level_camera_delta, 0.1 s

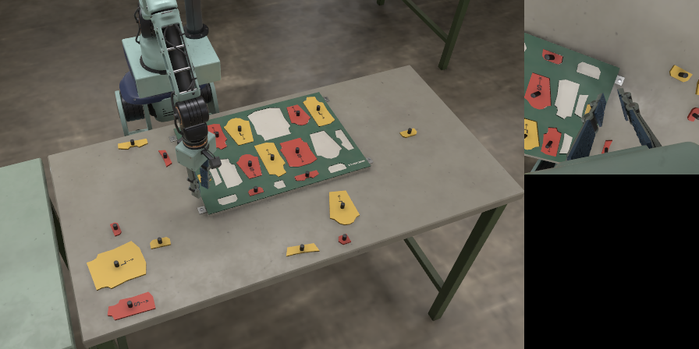R -152 1164 963, 0 100 0, -55 1 -83, 30. Base. Camera 1222, 1 76 66, 100 -2 0

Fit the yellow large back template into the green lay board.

R457501453499520500500 B500500500
